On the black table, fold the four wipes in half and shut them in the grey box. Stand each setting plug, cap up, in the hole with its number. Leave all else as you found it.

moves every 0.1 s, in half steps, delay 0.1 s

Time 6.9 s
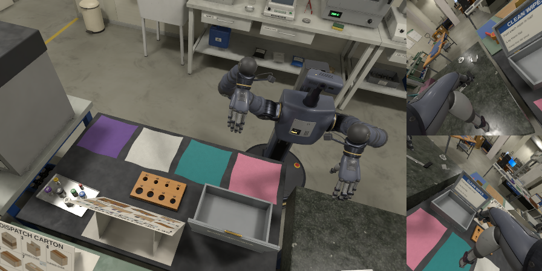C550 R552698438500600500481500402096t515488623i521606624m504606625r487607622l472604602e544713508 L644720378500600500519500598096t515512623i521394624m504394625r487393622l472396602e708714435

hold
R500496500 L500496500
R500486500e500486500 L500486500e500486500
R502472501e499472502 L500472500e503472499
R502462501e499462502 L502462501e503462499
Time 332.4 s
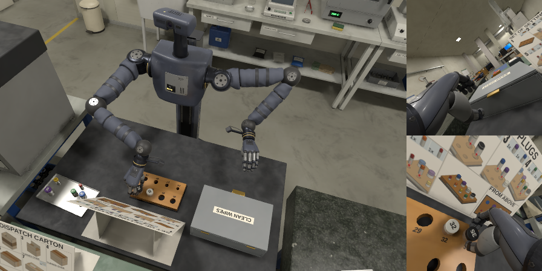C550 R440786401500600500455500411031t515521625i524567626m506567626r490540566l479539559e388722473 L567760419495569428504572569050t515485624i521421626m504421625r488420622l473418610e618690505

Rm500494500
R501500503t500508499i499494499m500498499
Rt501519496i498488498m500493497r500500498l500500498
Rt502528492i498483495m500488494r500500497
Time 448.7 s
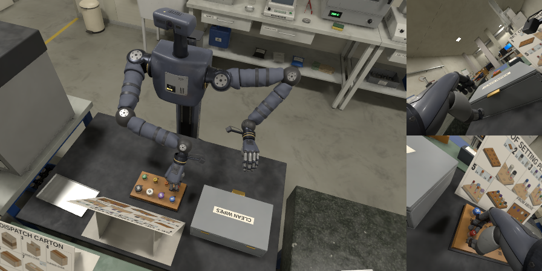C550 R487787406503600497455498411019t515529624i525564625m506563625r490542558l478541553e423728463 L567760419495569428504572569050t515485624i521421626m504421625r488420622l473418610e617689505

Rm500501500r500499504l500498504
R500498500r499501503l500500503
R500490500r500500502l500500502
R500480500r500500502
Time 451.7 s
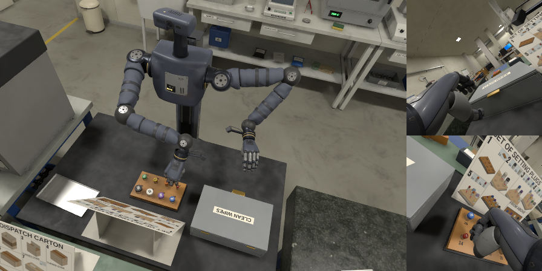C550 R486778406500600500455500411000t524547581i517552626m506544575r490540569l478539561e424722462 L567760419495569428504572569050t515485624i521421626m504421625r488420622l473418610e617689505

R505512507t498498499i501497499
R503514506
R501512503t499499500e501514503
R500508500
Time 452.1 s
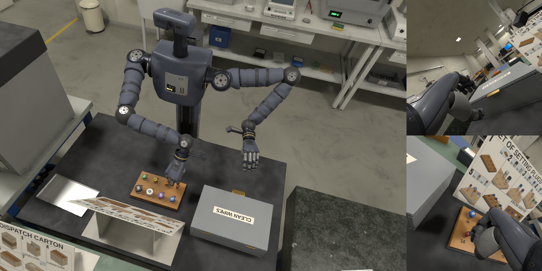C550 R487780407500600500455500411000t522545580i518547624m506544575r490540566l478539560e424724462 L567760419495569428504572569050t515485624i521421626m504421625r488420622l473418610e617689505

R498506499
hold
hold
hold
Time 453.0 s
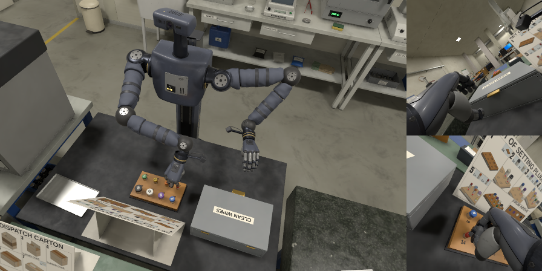C550 R486782406500600500455500411000t521544580i518546624m506544575r490540566l478539560e424725463 L567760419495569428504572569050t515485624i521421626m504421625r488420622l473418610e617689505

R500506500
R500508500i499502501
R502510501
R499514502
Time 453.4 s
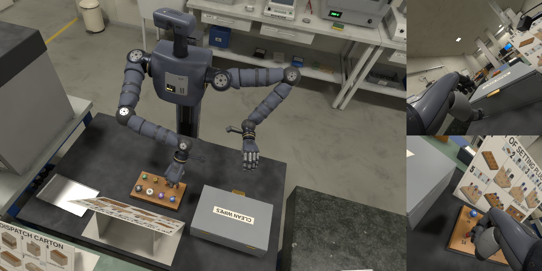C550 R486783406500600499455499411000t521544580i518545624m506544575r490540566l478539560e424726463 L567760420495569428504572569050t515485624i521421626m504421625r488420622l473418610e617689505

R499516502i499504501
Ri499504501
Ri499503501
R501516503
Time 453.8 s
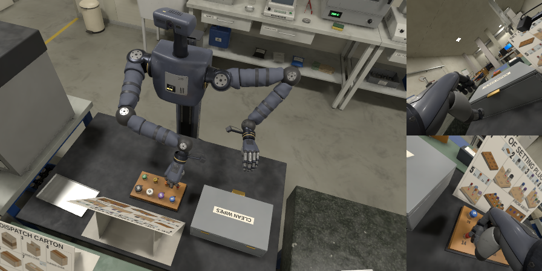C550 R486783406500600499455499411000t521544580i518545623m506544575r490540566l478539560e424726463 L567760420495569428504572569050t515485624i521421626m504421625r488420622l473418610e617689505

Ri499504502
Ri499504502
hold
Ri498507502
R499520502
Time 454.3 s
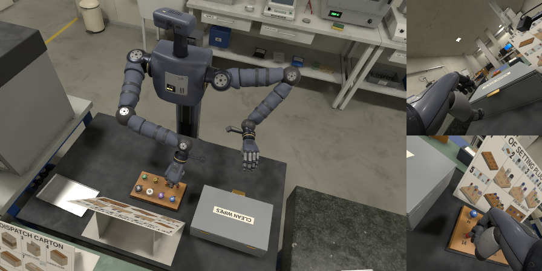C550 R486783406500600499455499411000t521544580i518545623m506544575r490540566l478539560e424726463 L567760420495569428504572569050t515485624i521421626m504421625r488420622l473418610e617689505

R501522503i499506502
R500524504
hold
R501526503
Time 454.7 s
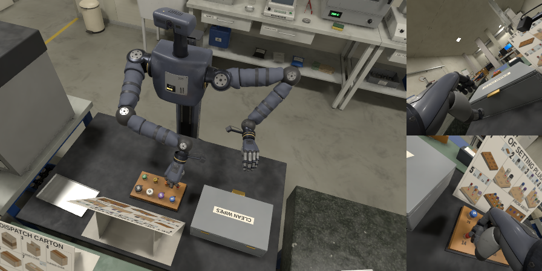C550 R486783406500600498455498411000t521544580i518545623m506544575r490540566l478539560e424726463 L567760420495569428504572569050t515485624i521421626m504421625r488420622l473418610e617689505

Ri498507502
R500526504
hold
Ri498510503
Ri498509503
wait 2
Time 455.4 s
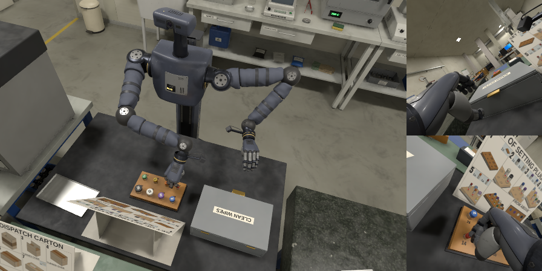C550 R486783406500600498455498411000t521544580i518545623m506544575r490540566l478539560e424726463 L567760420495569428504572569050t515485624i521421626m504421625r488420622l473418610e617689505

R501512503i499505502
R500500504i499506503
R496490502i499502501
R490480501 L498500499
R477478507 L497498501
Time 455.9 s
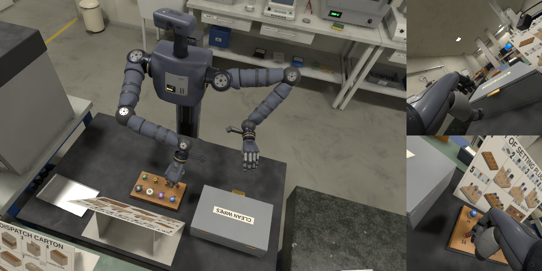C550 R486782406500600500455500411000t521544580i517550625m506544575r490540566l478539560e423725463 L567760419495569428504572569050t515485624i521421626m504421625r488420622l473418610e617689505

R462484513i500497499
R453492512
R451498513
R461504512e459510511
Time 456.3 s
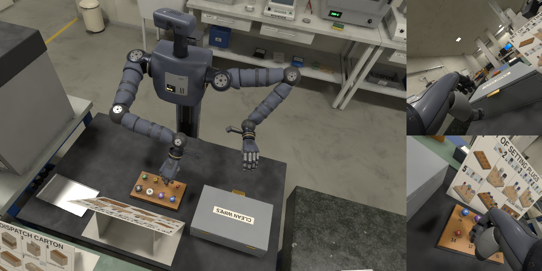C550 R479779408500600500455500411000t521544580i517546624m506544575r490540566l478539560e416723463 L567760419495569428504572569050t515485624i521421626m504421625r488420622l473418610e617689505

R473508510i500501500e474512508
R487510506
R495510501i500500501
R500510500
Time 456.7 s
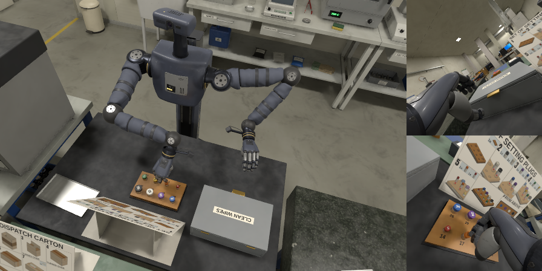C550 R472780410500600500455500411000t521544580i518546623m506544575r490540566l478539560e409724465 L567760419495569428504572569050t515485624i521421626m504421625r488420622l473418610e617690505

R500510500i500499500
R500510500
R500510500i500501500
R501512503i500502501
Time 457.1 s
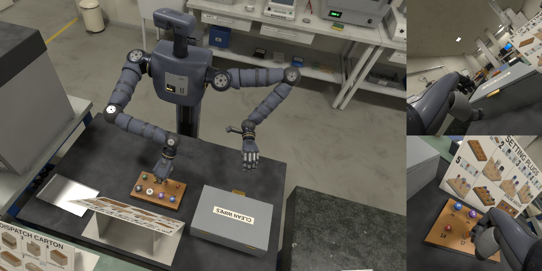C550 R472782410500600500455500411000t521544580i518545624m506544575r490540566l478539560e409725465 L567760419495569428504572569050t515485624i521421626m504421625r488420622l473418610e617689505

R501516503i499503501
R499518502
R498520499i499505502
R497520501i499503501
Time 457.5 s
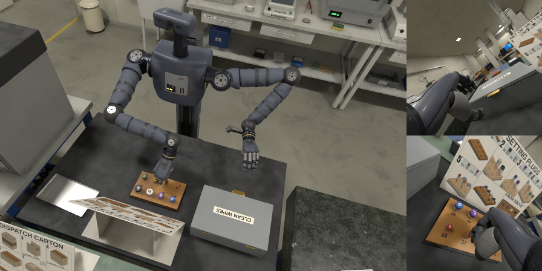C550 R472783410500600499455499411000t521544580i518544623m506544575r490540566l478539560e409726465 L567760420495569428504572569050t515485624i521421626m504421625r488420622l473418610e618689505

R499522502
R499524502i499505502
hold
Ri499507502
Ri498509503
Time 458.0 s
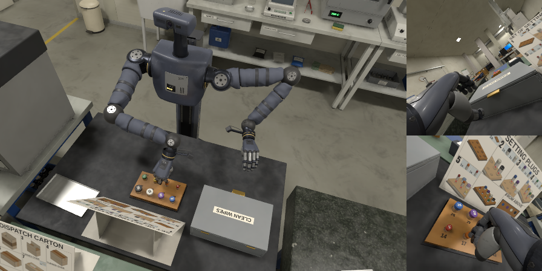C550 R472783410500600498455499411000t521543580i518543623m506544575r490540566l478539560e409726465 L567760420495569428504572569050t515485624i521421626m504421625r488420622l473418610e617690505

Ri498512504
Ri498513504
Ri498513504
Ri498513504
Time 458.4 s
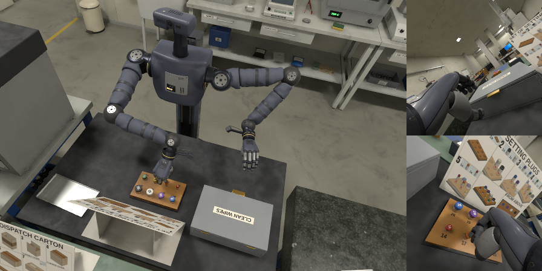C550 R472783410500600498455499411000t521544580i518543623m506544575r490540566l478539560e409726465 L567760420495569428504572569050t515485624i521421626m504421625r488420622l473418610e618690505

Ri498511503 L500502496
R497526501
R496526500i498512503
hold
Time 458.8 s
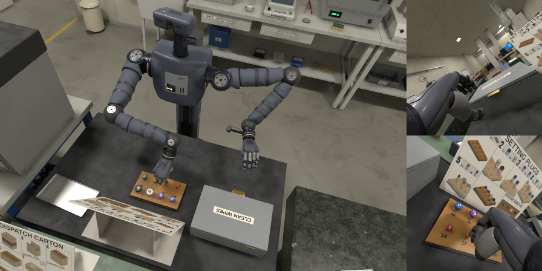C550 R472783410500600498455498411000t521544580i518545623m506544575r490540566l478539560e409726465 L567760420495569428504572569050t515485624i521421626m504421625r488420622l473418610e617689505

R496526500i497514505
Ri498513505
Ri497515505 L498502496
R495526501i497514504
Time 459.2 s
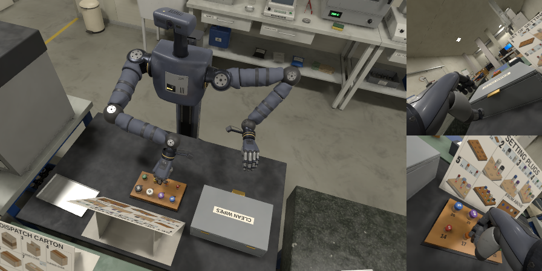C550 R472783410500600498455499411000t521544580i518544623m506544575r490540566l478539560e409726465 L567760420495569428504572569050t515485624i521421626m504421625r488420622l473418610e617689505

hold
Ri497516504
R496526500i498515504
hold
Ri497515504
Ri497516504
R496520500
R497508501i497518504
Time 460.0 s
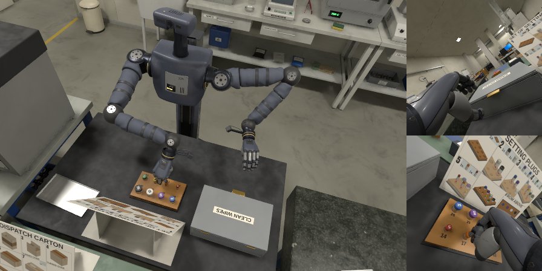C550 R472783410500600498455499411000t521544580i518544623m506544575r490540566l478539560e409726465 L567760420495569428504572569050t515485624i521421626m504421625r488420622l473418610e618690505

R496496500
R494486499i497516503
R485480503i499504501
R471482511i501493498 L501498503
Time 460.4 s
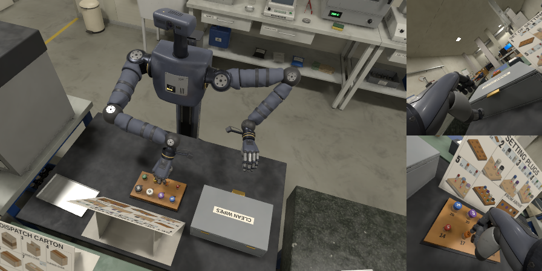C550 R472782410500600500455500411000t521544580i516557627m506544575r490540566l478539560e409725465 L567760419495570428504572569050t515485624i521421626m504421625r488420622l473418610e617690505

R457490514i501491498
R451498516i501493498
R455504513i501496499
R466506510
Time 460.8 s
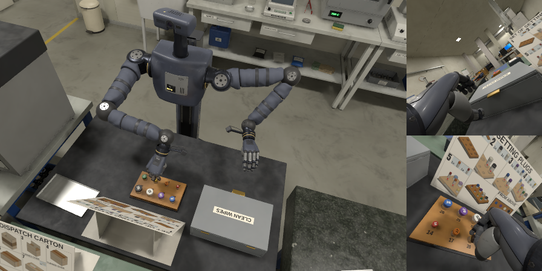C550 R463779413500600500455500411000t521544580i517550625m506544575r490540566l478539560e400723467 L567760420495569428504572569050t515485624i521421626m504421625r488420622l473418610e617689505

R480508507
R492510502
R497510501
R500510500
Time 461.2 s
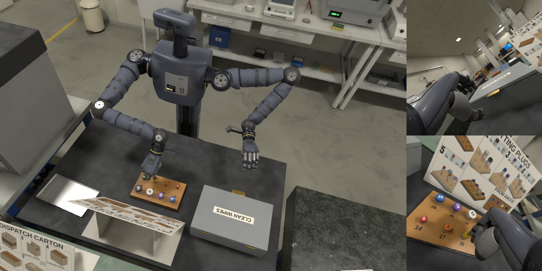C550 R458781414500600500455500411000t521544580i517548625m506544575r490540566l478539560e395723469 L567760420495569428504572569050t515485624i521421626m504421625r488420622l473418610e617689505

R500510500
R499510502 L500500500
R499514502
R499518502
